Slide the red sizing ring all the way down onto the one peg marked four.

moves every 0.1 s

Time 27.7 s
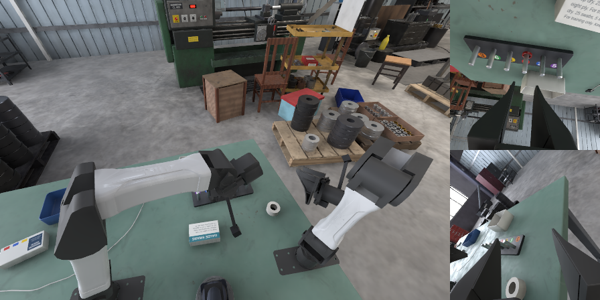C544 R570636361429523566568544558075 L497637339491576564401501485029

hold
L498496501
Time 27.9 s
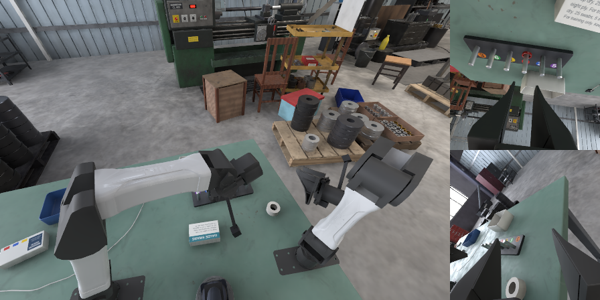C544 R570636361429523566568544558075 L497637339491576564401500485029

hold
hold
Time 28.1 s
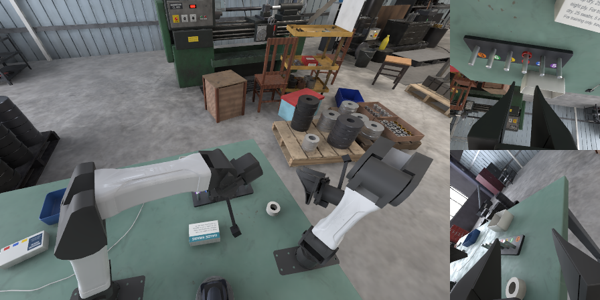C544 R570636361429523566568544558075 L497637339491576564401500485029

hold
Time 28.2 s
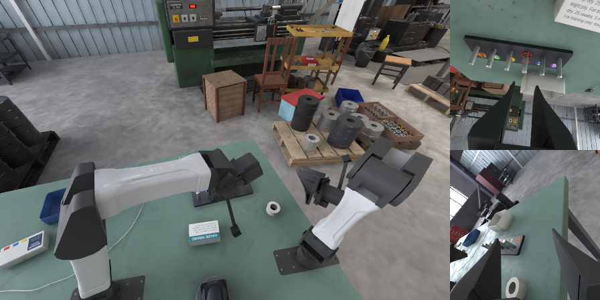C544 R570636361429523566568544558075 L497637339491576564401500485029

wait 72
L498498501
hold
hold
hold
hold
hold
hold
hold
hold
hold
hold
hold
hold
hold
hold
hold
hold
hold
hold
hold
hold
hold
hold
hold
hold
hold
hold
hold
hold
hold
hold
hold
hold
hold
hold
hold
hold
hold
hold
hold
hold
hold
hold
hold
hold
hold
hold
hold
hold
hold
hold
hold
hold
hold
hold
hold
hold
hold
hold
hold
hold
hold
hold
hold
hold
hold
hold
hold
hold
hold
done
